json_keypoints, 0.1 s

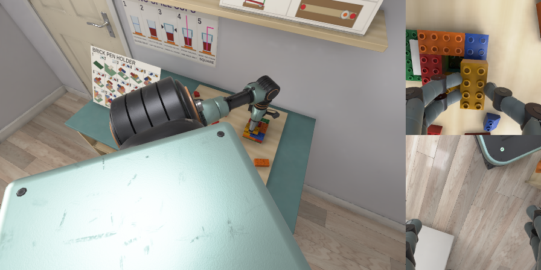R 249 -332 743, 0 0 -100, 34 94 0, 126, tips 0 -75 146, 12 74 147, -12 74 147. L 466 488 888, 1 1 -100, -70 -71 -1, 25, tips 0 21 144, 12 -21 146, -12 -21 146. Base. Head 71 55. Camera 76 68 1588, 19 54 -82, 94 -33 0
{"right": {"points": [249.2, -332.2, 863.1, 223.7, -400.7, 743.1, 274.0, -263.6, 743.0], "thumb": [0.0, -74.9, 145.6], "index": [11.5, 73.7, 146.7], "middle": [-11.5, 73.7, 146.7]}, "left": {"points": [465.2, 487.5, 1008.4, 450.1, 472.2, 888.3, 481.6, 504.3, 888.6], "thumb": [0.0, 20.9, 144.2], "index": [11.5, -21.2, 145.9], "middle": [-11.5, -21.2, 146.0]}, "base": [0.0, 0.0, 0.000], "head": [1.235, 0.968]}

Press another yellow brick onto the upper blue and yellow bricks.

{"right": {"points": [249.0, -332.0, 863.2, 223.6, -400.7, 743.3, 273.9, -263.5, 743.1], "index": [11.5, 73.6, 146.8], "middle": [-11.5, 73.6, 146.8]}, "left": {"points": [465.0, 487.4, 1007.3, 454.7, 477.3, 887.2, 476.2, 498.8, 887.4], "thumb": [0.0, -9.2, 128.7], "index": [11.5, 3.3, 136.0], "middle": [-11.5, 4.3, 135.6]}}
